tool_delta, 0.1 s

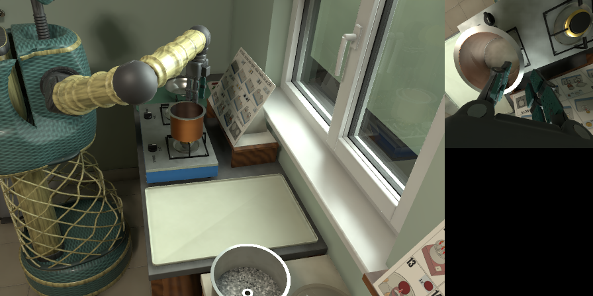R -69 710 1381, -4 100 -4, 46 5 89, 39. Base. Camera 1006, 3 57 82, 100 -5 0

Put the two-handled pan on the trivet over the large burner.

R514528477503501503509 B500500500
